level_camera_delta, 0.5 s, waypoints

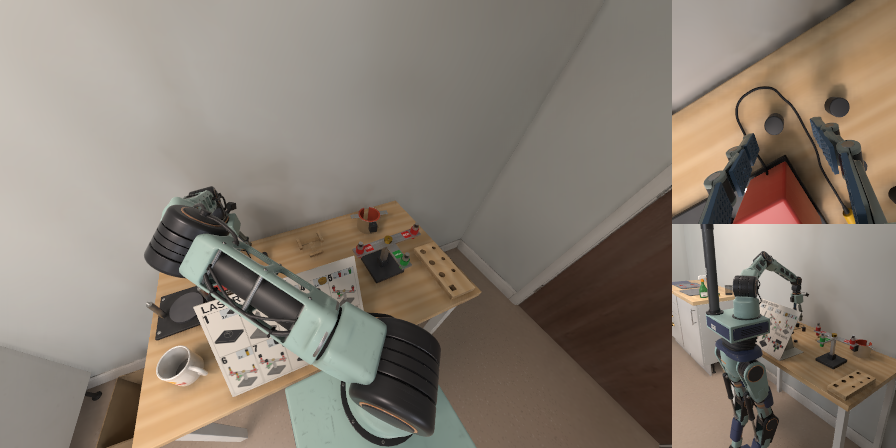R -382 695 542, -1 99 12, 99 -1 12, 68. Base. Camera 785, 0 71 70, 100 0 0

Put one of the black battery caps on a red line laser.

R487511501500500501500
